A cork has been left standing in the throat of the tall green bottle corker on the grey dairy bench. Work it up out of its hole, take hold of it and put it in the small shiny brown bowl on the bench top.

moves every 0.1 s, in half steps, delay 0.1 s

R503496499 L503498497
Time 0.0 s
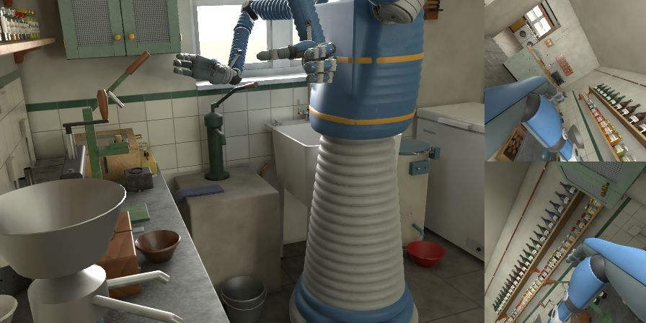C517 R454537715499493400404472503154t526483696i537667699m507668700r478668694e514481848 L528521547421498439439499579154t526517696i537333699m507332700r478331694e540428618

Li499500500m500503500
R503496499 Li496500500m500531498r500517502
L504498500i493500499m501569477r500566490
Li492500499m503583440r502592454
L504498500i494499499m503557435r504574417
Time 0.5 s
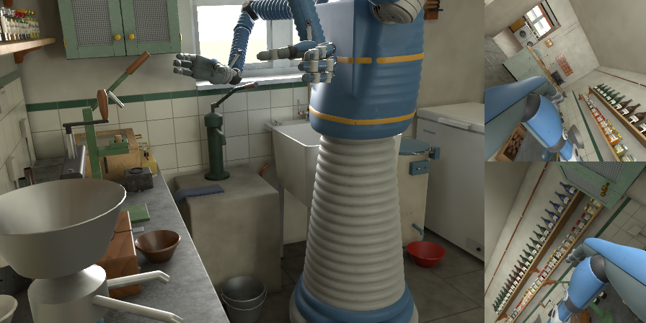C517 R454537715499493400404472503154t526483696i537667699m507668700r478668694e514481848 L528522547421498439439499579138t526517696i533334698m507373693r478362694e540428618

Lm502522456r504531430
Li499500500m501505484
Lm501502490r500500491
Lm500500493
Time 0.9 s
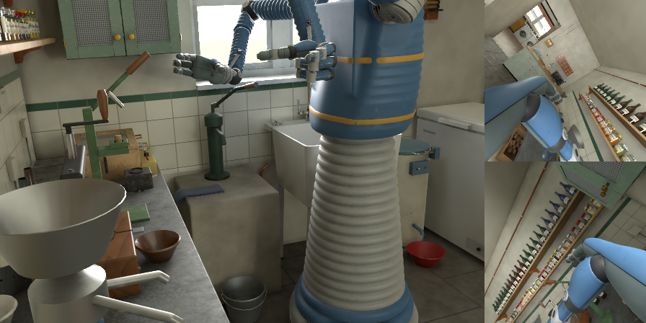C517 R454537715499493400404472503154t526483696i537667699m507668700r478668694e514481848 L529521548421498439439499579111t527518696i527332697m510430627r482435609e540427618

R505500498 L503502497
R505508498e492510493 L503510499m500500499e500512500
R504518500e492522493 L503520499e500522500
R503532499e494536493 L503534499e502534501
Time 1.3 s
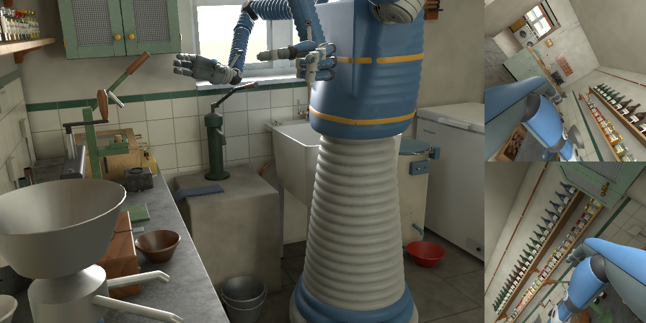C517 R454537715499493400404472503154t526483696i537667699m507668700r478668694e514481848 L528522547421498439439499579111t527518696i527333697m510430620r482436607e540428618

R503542499e492548493 L504544500e499546502
R503554499e487556489 L505556498e496560500
R503562499e486560486 L505564498e492568499
R503562499e485560488 L503562497e494566500
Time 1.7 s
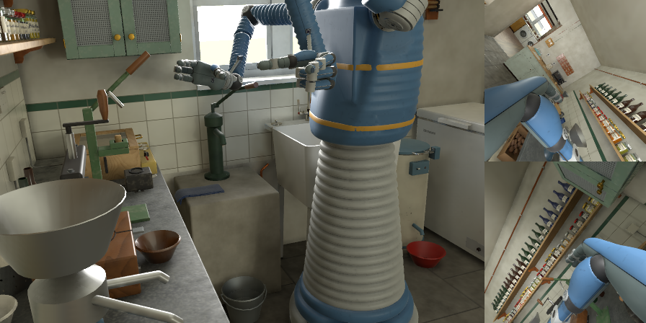C517 R454545715499493400404472503154t526483696i537667699m507668700r478668694e514488848 L529529548421498439439499579110t526518696i527333697m511430620r482436607e539436618

R505556498e489558489 L503558499e497560501
R505550498e494556493 L503552499e500554500
R505546498e495552496 L504550500e502548501
R504548500e494552493 L505550498e502550501
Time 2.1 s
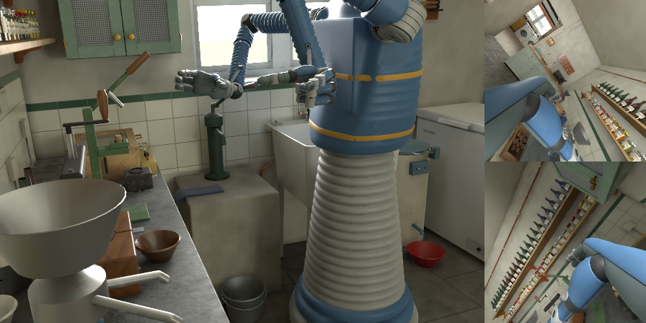C517 R454555715499493400404472503154t526483696i537667699m507668700r478668694e513498847 L528540547421498439439499579110t526518696i527333697m511430620r482436607e538447617

R503550499e492554493 L505552498e502552501
R503552499e492556493 L503554497e500554500
R503552499e494556493 L503552499e502552501
R504556501e492558493 L502554501e500556500
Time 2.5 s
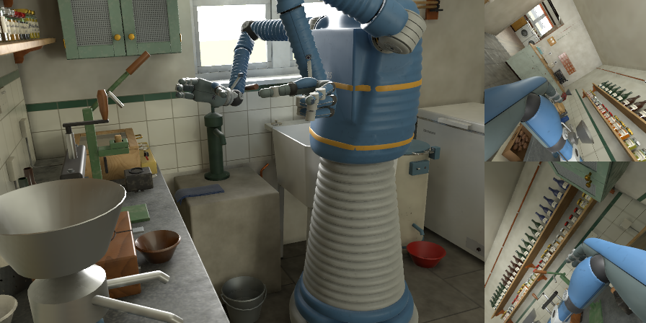C517 R454564714499493400404471503154t526483696i537667699m507668700r478668694e513507847 L529549547421498439439499579110t526518696i527333697m511430620r482436607e539456617

R506556502e492558493 L504552501e500554500
R506554502e494554493 L504550500e501552498
R505552504e495554496 L504546500e503550499
R502552505e494554493 L504548501e501552498
